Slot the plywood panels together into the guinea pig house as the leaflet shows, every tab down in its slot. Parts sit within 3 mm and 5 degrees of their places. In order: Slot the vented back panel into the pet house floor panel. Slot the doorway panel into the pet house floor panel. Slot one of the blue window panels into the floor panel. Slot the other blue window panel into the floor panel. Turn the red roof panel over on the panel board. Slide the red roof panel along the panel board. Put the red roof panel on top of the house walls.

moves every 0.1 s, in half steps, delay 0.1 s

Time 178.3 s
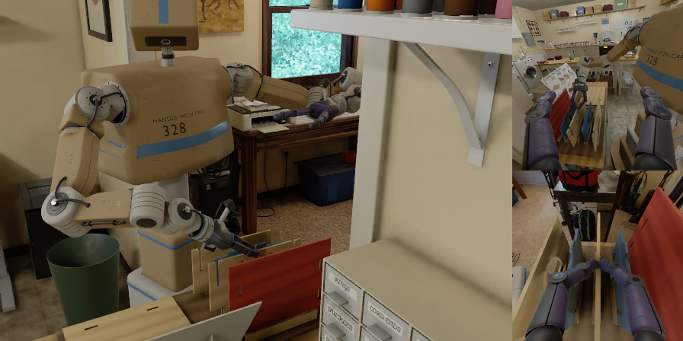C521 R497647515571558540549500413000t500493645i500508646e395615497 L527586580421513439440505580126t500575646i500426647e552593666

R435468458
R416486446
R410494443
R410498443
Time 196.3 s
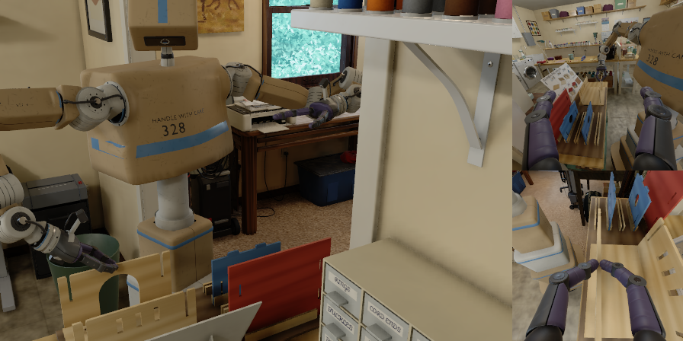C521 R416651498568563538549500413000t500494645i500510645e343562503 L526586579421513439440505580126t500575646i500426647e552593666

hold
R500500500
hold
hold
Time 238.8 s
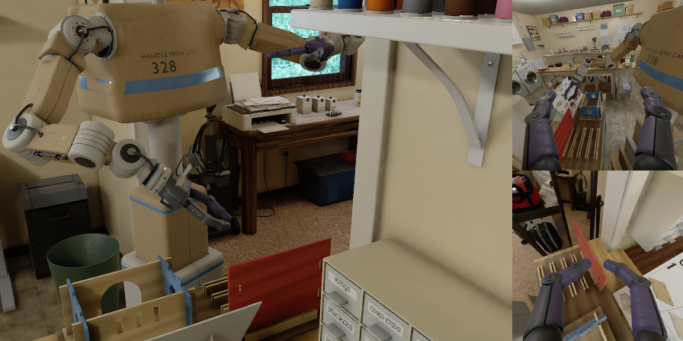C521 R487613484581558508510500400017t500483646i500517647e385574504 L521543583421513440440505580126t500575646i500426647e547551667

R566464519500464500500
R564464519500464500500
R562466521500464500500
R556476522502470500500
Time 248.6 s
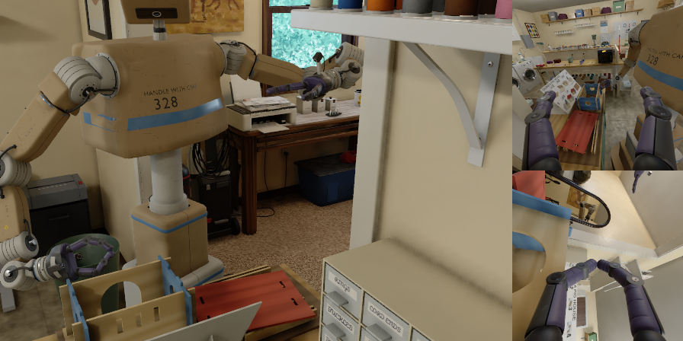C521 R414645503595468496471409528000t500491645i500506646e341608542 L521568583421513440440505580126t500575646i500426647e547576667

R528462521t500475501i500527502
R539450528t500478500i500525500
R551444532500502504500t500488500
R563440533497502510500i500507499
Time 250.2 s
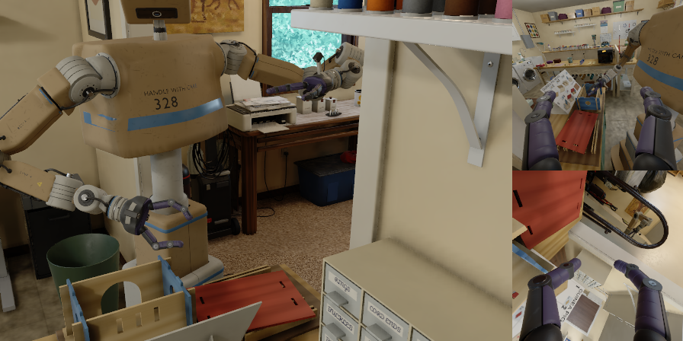C521 R460635510593529477536417543050t500466646i500533647e341602529 L521568583421513440440505580126t500575646i500426647e547576667

R557508496490510537500
R559508496492512535500
R559510496492512537500
R557514494492510537500
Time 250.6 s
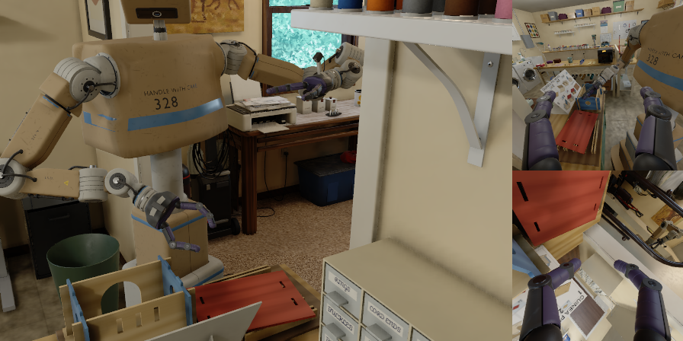C521 R472638508581548467558432544050t500466646i500533647e359614529 L521568583421513440440505580126t500575646i500426647e547576667

R555518490490510535500
R552524486492510533500
R548530481493510531500
R545536475493510529500
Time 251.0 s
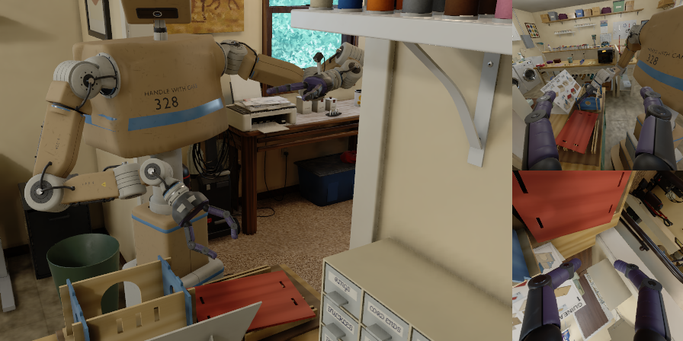C521 R483643505565564459576451543050t500466646i500533647e380619527 L522568583421513440440505580126t500575646i500426647e547576667

R542542468493510529500
R540544466493508527500
R538548462493508525500
R534550462493508525500
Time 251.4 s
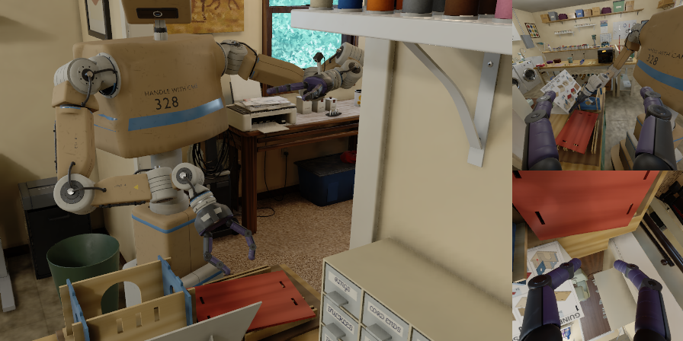C521 R492652498548573451586469540050t500466646i500533647e398616523 L522568583421513440440505580126t500575646i500426647e547576667

R532548461495506524500
R532550461496506522500
R530550461496506520500
R530550461494506521500
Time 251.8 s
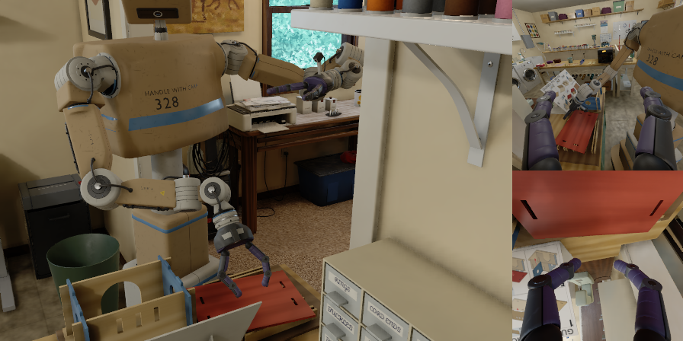C521 R499663490533577446592486537050t500466646i500533647e413612525 L522568583421513440440505580126t500575646i500426647e547576667

R528550467496506520500
R523550472496506516500
R510546485
R501536494500500502500
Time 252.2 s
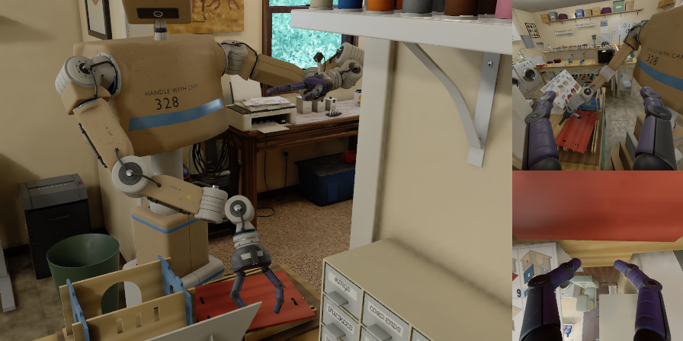C521 R505674483520579442594500533050t500466646i500533647e430605531 L522568583421513440440505580126t500575646i500426647e547576667

R494522499
R494506501500500500500
hold
hold
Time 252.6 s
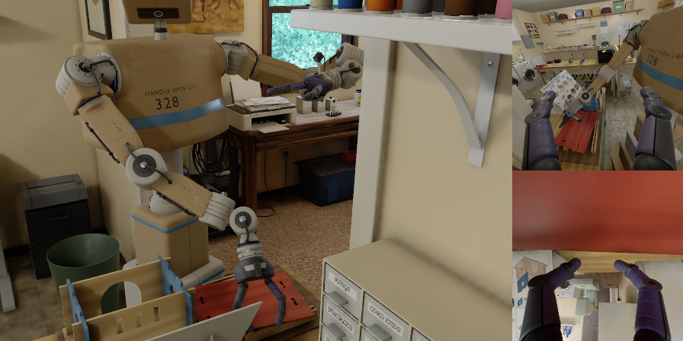C521 R505678482520579442594500533050t500466646i500533647e433604533 L522568583421513440440505580126t500575646i500426647e547576667

R498506504
R495512506
R490510515
R485502527
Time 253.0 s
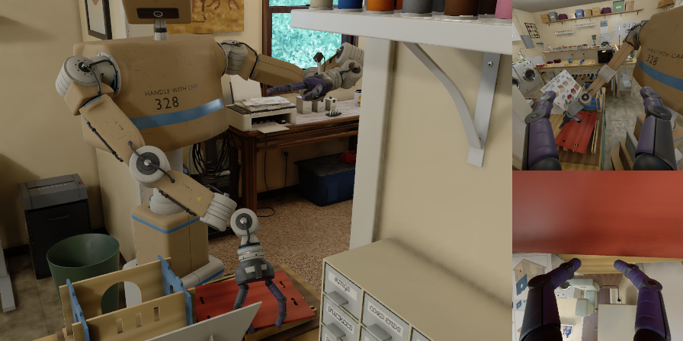C521 R505680483520579442594500533050t500466646i500533647e434604534 L522568583421513440440505580126t500575646i500426647e547576667

R482498534
R480498538
R479500542
R481502540
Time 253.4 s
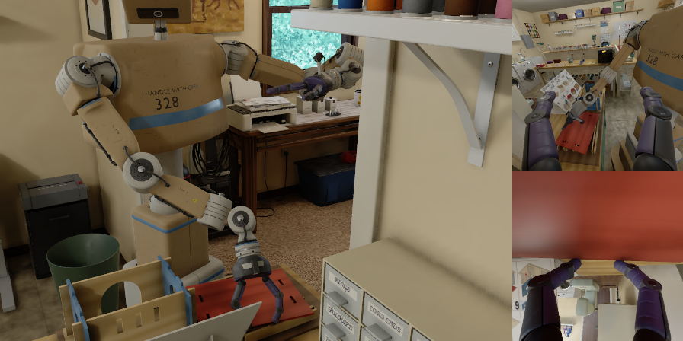C521 R503680488520579442594500533050t500467646i500533647e429608534 L522568583421513440440505580126t500575646i500426647e547576667

R482502538
R481502540
R482502538
R482502538
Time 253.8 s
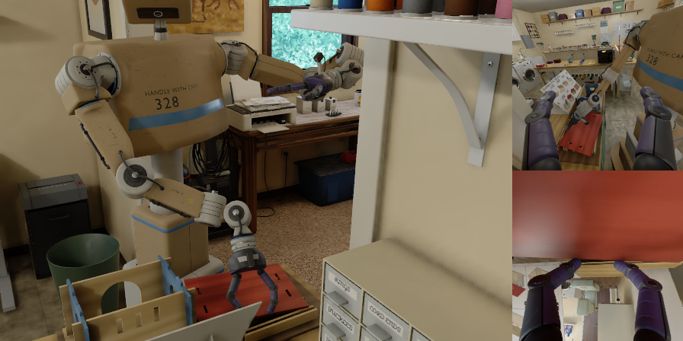C521 R500680497521579442594500533050t500466646i500533646e423612535 L522568583421513440440505580126t500575646i500426647e547576667

R485502530
R487500523
R491488513
R493472505
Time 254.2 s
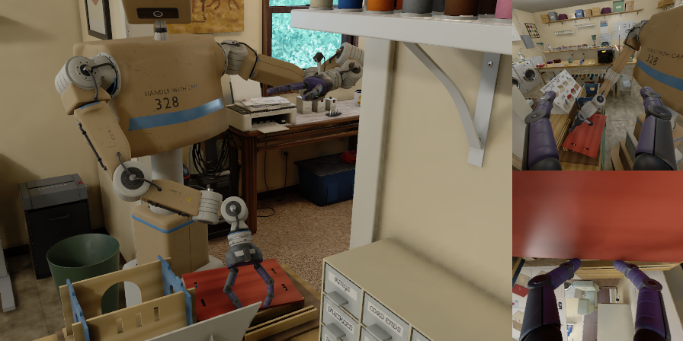C521 R498680502520579442594500533050t500467646i500533647e421613535 L522568583421513440440505580126t500575646i500426647e547576667

R493454505
R493448511
R493452513
R493464509
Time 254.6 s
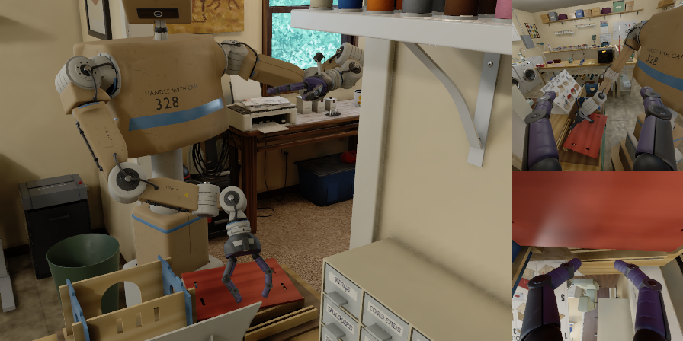C521 R497673504520579442594500533050t500466646i500533647e419613532 L522568583421513440440505580126t500575646i500426647e547576667

R496478504
hold
hold
hold
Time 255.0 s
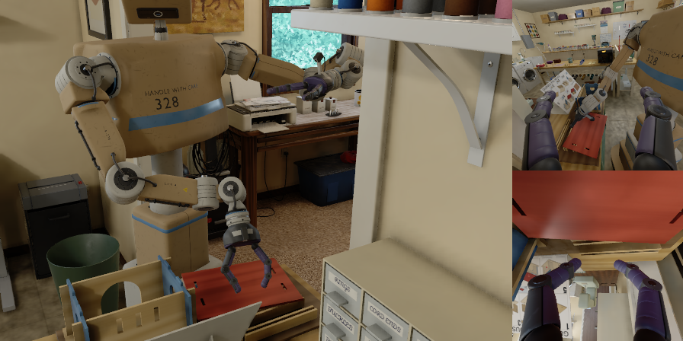C521 R497668505520579442594500533050t500466646i500533647e419612530 L522568583421513440440505580126t500575646i500426647e547576667

hold
hold
R496498500
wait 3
Re506506519
Re511510531
Re514512540
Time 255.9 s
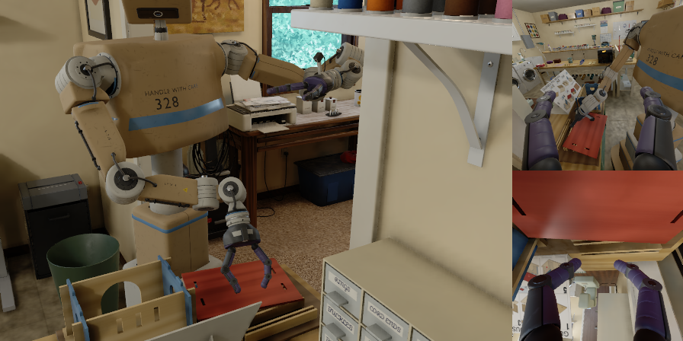C521 R497668505520579442594500533050t500466646i500533647e419613533 L522568583421513440440505580126t500575646i500426647e547576667

Re516508540
Re519508544
R498496500e521506551
R496496504500500498500t500508500i500492500e517506548
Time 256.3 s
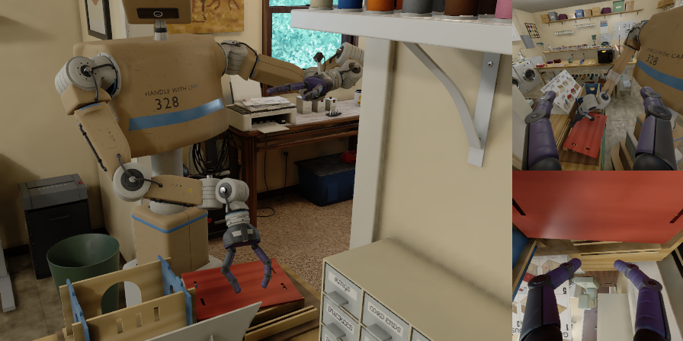C521 R497668505520579443594500533050t500466646i500533647e422615541 L522568583421513440440505580126t500575646i500426647e547576667

R491492513501500492500t500512500i500488500e499508530
R485490525504502486500t500512500i500488500
R478488534506502481500t500508500i500491500
R475486544509502475500t500508497i500487496
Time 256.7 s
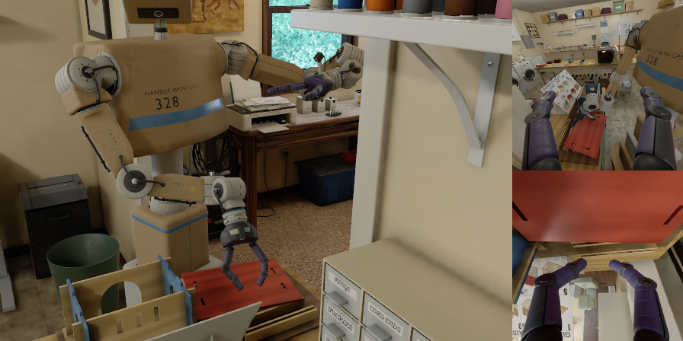C521 R495667508525579444594493533027t500478646i500522647e418618544 L522568583421513440440505580126t500575646i500426647e547576667

R472482553511500471500t500504500i500495500
R469480561514500467500t500509497i500487495
R467480563514502465500t500497502i500503502
R467480563514502465500t500503499i500494498
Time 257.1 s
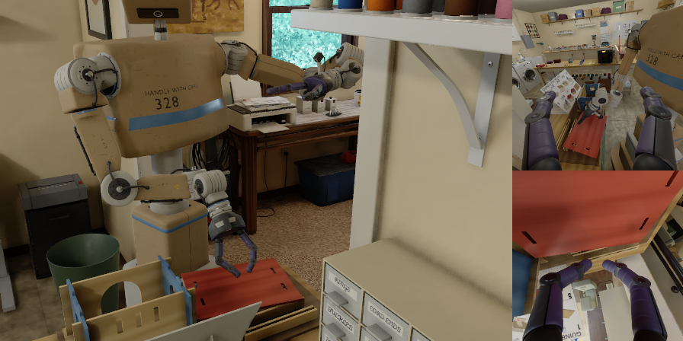C521 R490664519541577451591471531009t500486644i500511644e405624547 L522568583421513440440505580126t500575646i500426647e547576667

R467480565514500463500t500497502i500506503
R469482563514500463500t500499501
R469486561514500465500
R472490557514502465500
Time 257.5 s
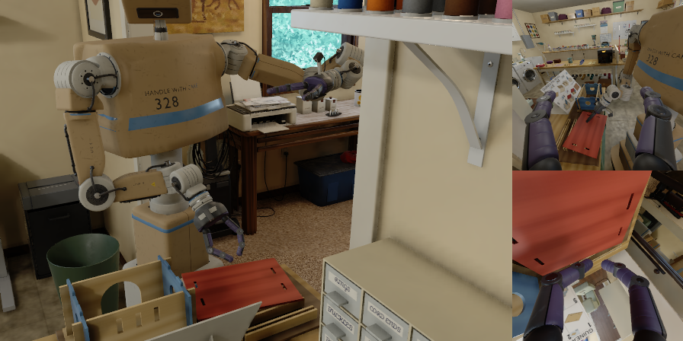C521 R485661532559569458581447526015t500484646i500515646e388627552 L522568583421513440440505580126t500575646i500426647e547576667

R476496556514500465500
R478502552514500465500
R481508546512500467500
R481514544512500467500
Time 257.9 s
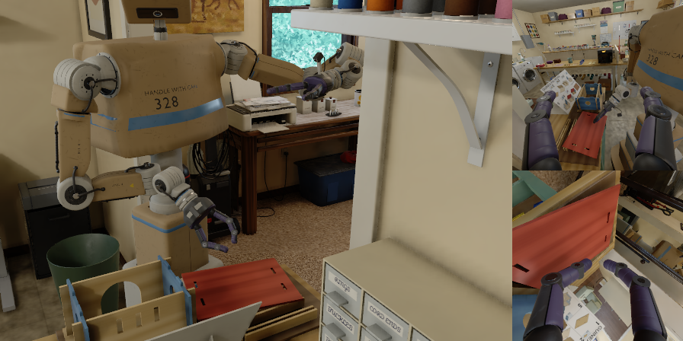C521 R480660543573558464566428519017t500483646i500517647e374626554 L522568583421513440440505580126t500575646i500426647e547576667

R483520540512500467500
R486524537513500469500
R488528533513500469500
R491530529511500471500
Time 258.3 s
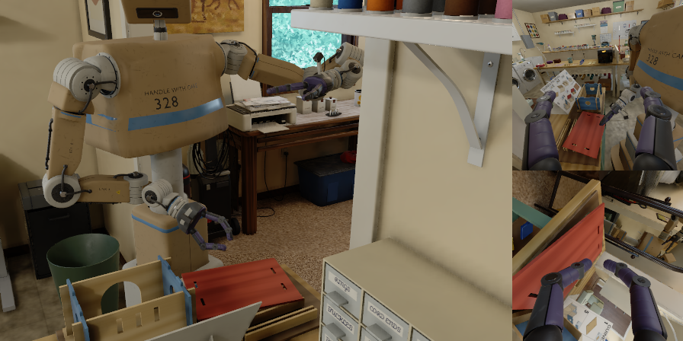C521 R478664551584543468549414511017t500483646i500517647e368625555 L522568583421513440440505580126t500575646i500426647e547576667

R491532529511500471500
R491530529511500471500
R491530529511500471500
R491534529511500471500
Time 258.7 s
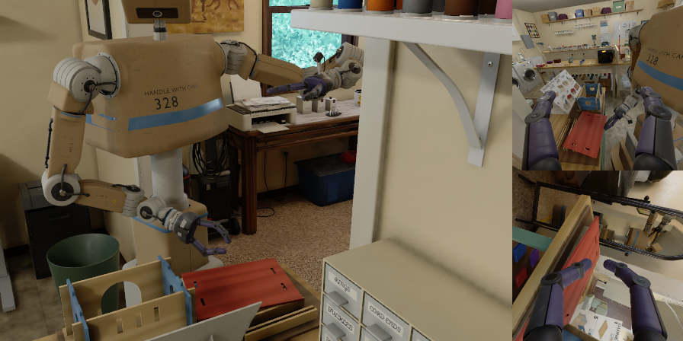C521 R477670556591530470533406505017t500483646i500517647e368625558 L522568583421513440440505580126t500575646i500426647e547576667

R493540525511500473500
R494544517509500477500
R500544498506500485500
R506538481
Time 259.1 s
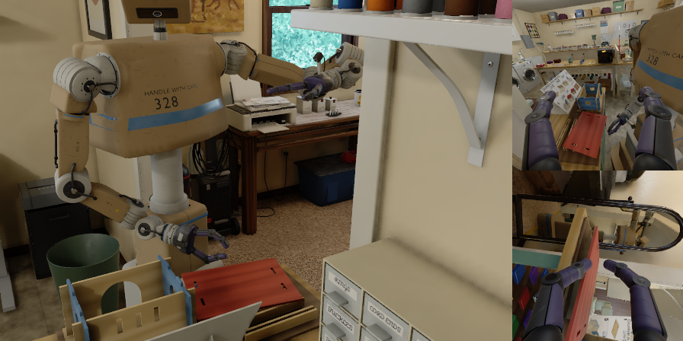C521 R476678561595515472514401497017t500483646i500517647e374626567 L522568583421513440440505580126t500575646i500426647e547576667

R507522469
R507508471
R502500482
hold
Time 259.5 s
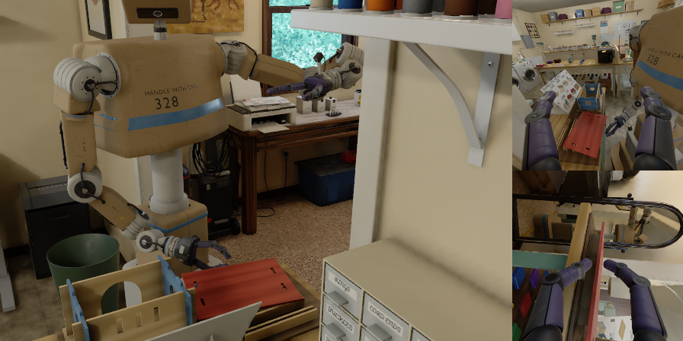C521 R478683556595512472511401496017t500483646i500517647e380627567 L522568583421513440440505580126t500575646i500426647e547576667

hold
hold
R501498490
R504498480
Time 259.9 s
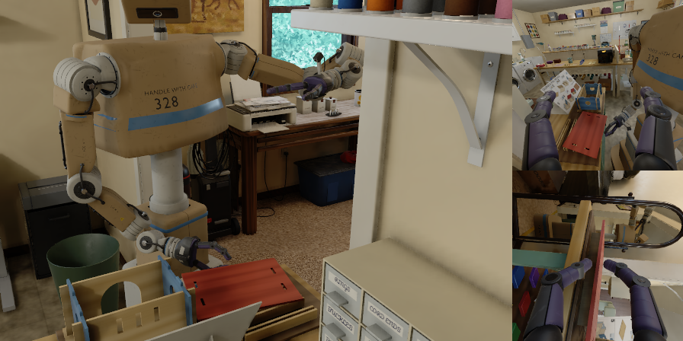C521 R478683556595512472512401496017t500483646i500517647e380627566 L522568583421513440440505580126t500575646i500426647e547576667

R507498475
R507498475
R507498475
R504498478
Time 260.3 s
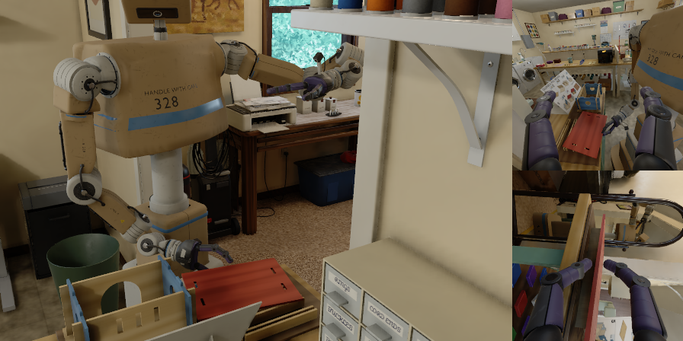C521 R480684551595512472512401496017t500483646i500517647e381627564 L522568583421513440440505580126t500575646i500426647e547576667

R501498488
hold
hold
Rt500505500i500495500
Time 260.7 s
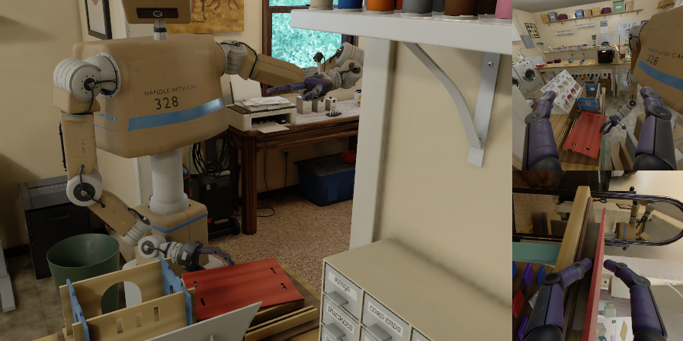C521 R481683548595512472512401496017t500483646i500517647e382627563 L522568583421513440440505580126t500575646i500426647e547576667

hold
Rt500505500i500494500
Rt500505500i500494500
Rt500505500i500494500
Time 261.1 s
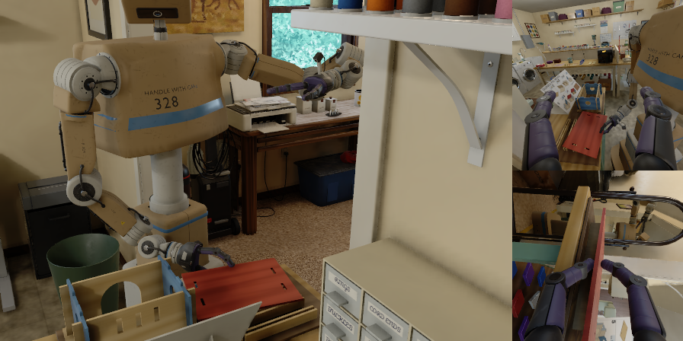C521 R481684548595512472512401496006t500489646i500511647e382627563 L522568583421513440440505580126t500575646i500426647e547576667

Rt500500499i500494500
Rt500505497i500492496
Rt500516492i500478488
Rt500526486i500467477
Rt500528484i500464474
hold
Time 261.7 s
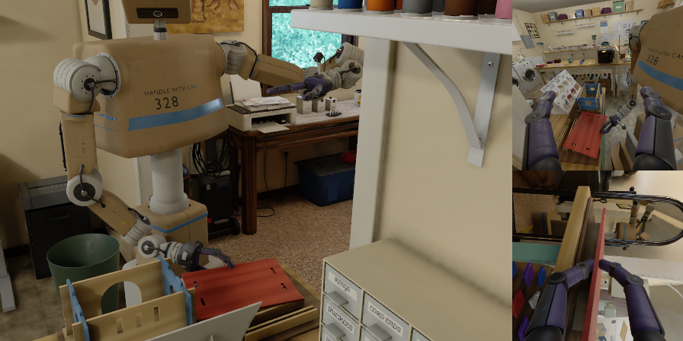C521 R481684548595512472512401496000t500491645i500507646e382627563 L522568583421513440440505580126t500575646i500426647e547576667

hold
R498488500498500498500
R498478500494500495500
R496472500493500493500
R496470500491500491500
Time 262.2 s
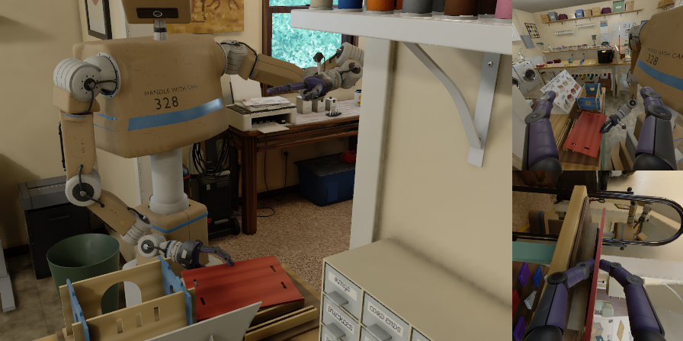C521 R481681548595510471510401499000t500491645i500507646e381627562 L522568583421513440440505580126t500575646i500426647e547576667

R498472500489500489500
R498474500487500487500
R498476500487500487500
R498478500487500487500
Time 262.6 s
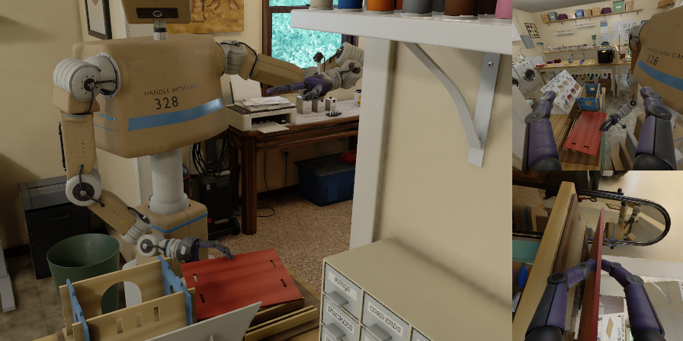C521 R481675548596499471501400507000t500492645i500508646e382627564 L522568583421513440440505580126t500575646i500426647e547576667

R498480500485502486500t500525485i500463474
R498480500485502488500
R498480500485500488500
R498480498487500487500t500523487i500462473
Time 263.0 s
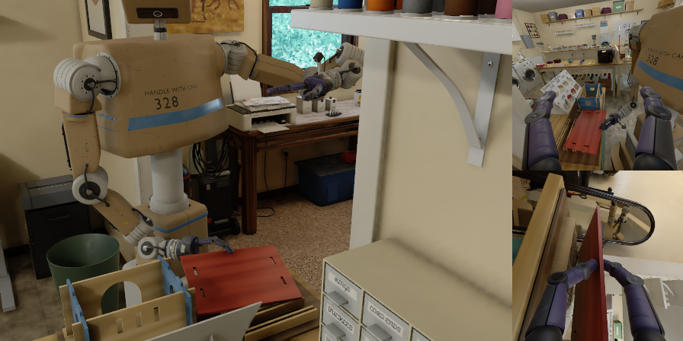C521 R481672548595488471493402516000t500493644i500509647e386627566 L522568583421513440440505580126t500575646i500426647e547576667

R498480498487500487500
R500480500485502486500
R500480500485502486500
R498480500487500489500
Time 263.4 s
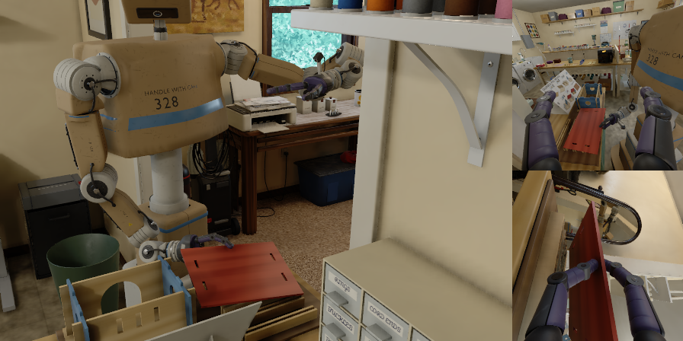C521 R481668548593477472484404525000t500493644i500509648e392627569 L522568583421513440440505580126t500575646i500426647e547576667

R498480498487500489500t500522488i500461471
R498482500487500489500
R498484500491502491500
R498488500493500493500
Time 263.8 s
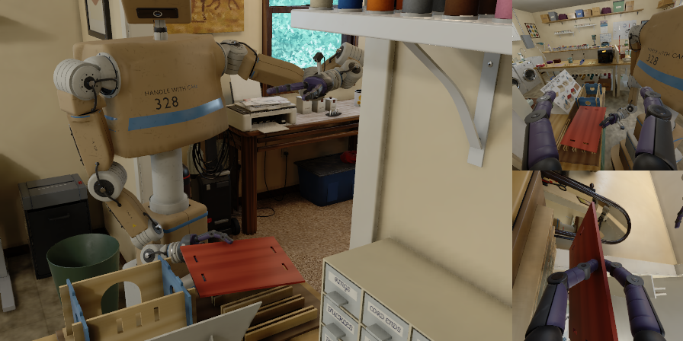C521 R481665548592470474478408531000t500494644i500509648e396627569 L522568583421513440440505580126t500575646i500426647e547576667

R496490500
R496494500
hold
hold
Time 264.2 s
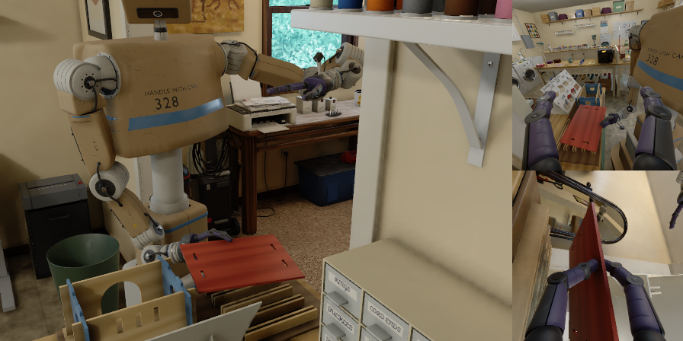C521 R481664548591467475477409533000t500494644i500509648e397626569 L522568583421513440440505580126t500575646i500426647e547576667

R498484498t500521489i500460470
R498468498
R498450500498498498500
R494438499
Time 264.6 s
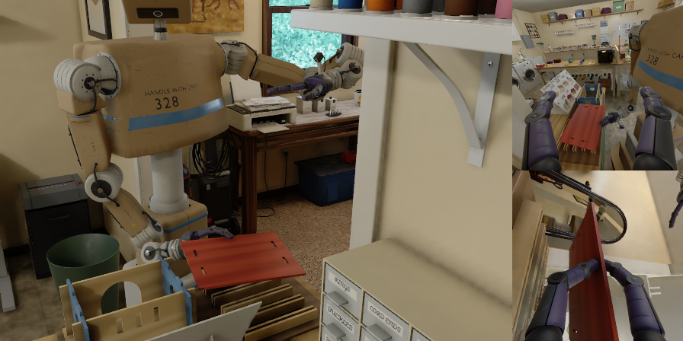C521 R481659548591468475477409533000t500493644i500509648e390627567 L522568583421513440440505580126t500575646i500426647e547576667

R485428492496498496500
R471424487496496496500e432496424
R452434477498494496500e432488422
R435452467499494494500e435482434
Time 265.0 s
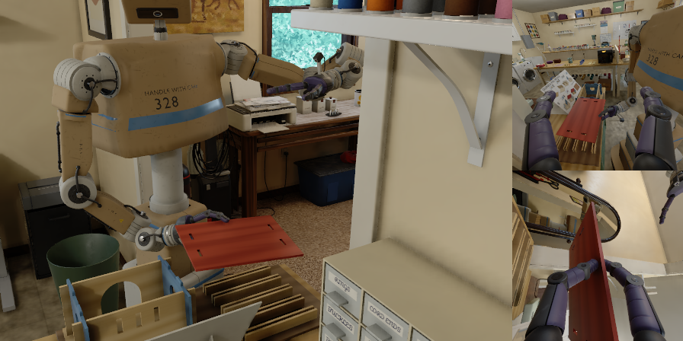C521 R476646546592467477475409533000t500493644i500509648e375626553 L522568583421513440440505580126t500575646i500426647e547576667

R422472457497494494500
R418488455497494494500t500520490i500460469
R419494453497494494500
R416496455497494494500
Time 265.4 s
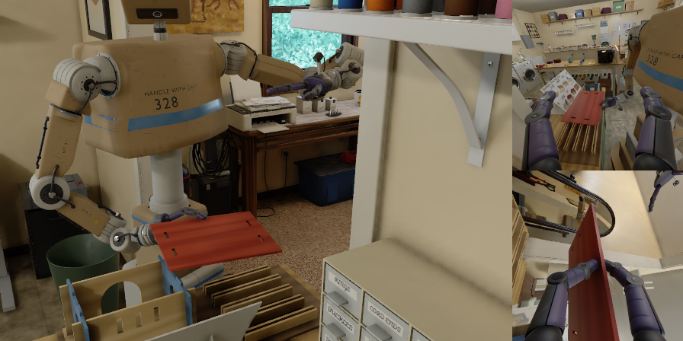C521 R460643536592464482471410532000t500493644i500509648e362621545 L521568583421513440440505580126t500575646i500426647e547576667

R418498455497494494500
R418498455
R418498455498496496500
R418496455499494494500i500459468
